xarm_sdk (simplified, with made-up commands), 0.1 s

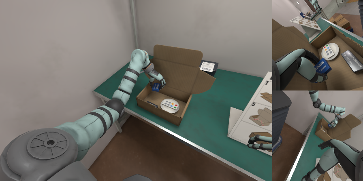R 423 -206 919, -1 -4 -100, 33 94 -4, 81, tips 13 -16 101, 17 93 103, 3 94 103. L 587 240 876, -1 0 -100, -24 97 0, 36, tips 13 -12 104, 18 -59 105, 4 -60 105. Base. Head 34 35. Camera 168 49 1311, 54 46 -70, 55 -82 -11
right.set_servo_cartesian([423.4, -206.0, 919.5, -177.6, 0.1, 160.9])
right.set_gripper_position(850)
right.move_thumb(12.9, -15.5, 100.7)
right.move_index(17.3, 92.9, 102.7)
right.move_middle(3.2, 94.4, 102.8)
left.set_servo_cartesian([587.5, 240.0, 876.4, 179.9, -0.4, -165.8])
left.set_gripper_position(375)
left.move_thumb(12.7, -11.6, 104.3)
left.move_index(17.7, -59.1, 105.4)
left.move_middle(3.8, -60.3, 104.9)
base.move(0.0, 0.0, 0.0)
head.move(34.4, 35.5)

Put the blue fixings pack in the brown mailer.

right.set_servo_cartesian([423.3, -205.8, 919.7, -177.5, 0.1, 160.9])
right.move_thumb(13.7, -15.7, 100.9)
right.move_index(17.8, 94.4, 101.7)
right.move_middle(3.3, 94.5, 102.8)
left.set_servo_cartesian([586.6, 239.4, 833.7, 179.8, -0.2, -165.9])
left.set_gripper_position(220)
left.move_thumb(13.4, -23.6, 102.5)
left.move_index(17.3, -50.3, 103.5)
left.move_middle(3.9, -57.2, 104.0)
base.move(-0.1, 0.1, 0.0)
